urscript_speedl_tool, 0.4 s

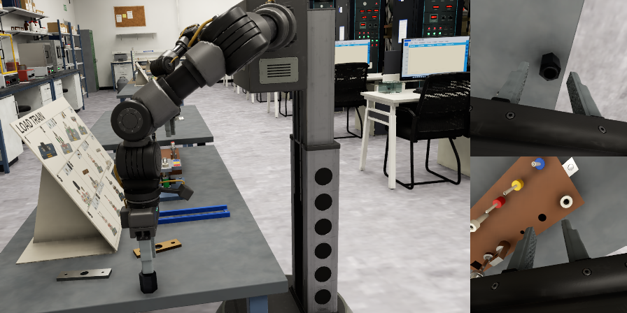R -297 369 1859, 1 100 -1, 26 0 97, 36. L -193 416 798, -1 100 0, 10 0 -100, 54. Base. Camera 1242, -1 25 97, 100 5 0

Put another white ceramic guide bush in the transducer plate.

speedl(in_tool([0.029, 0.070, 0.084, 0.00, 0.00, 0.20]), a=5) # right
rq_move(172) # right
speedl(in_tool([0.000, 0.000, 0.000, 0.00, 0.00, 0.00]), a=5) # left
rq_move(130) # left
set_base([0.000, 0.000, 0.000])
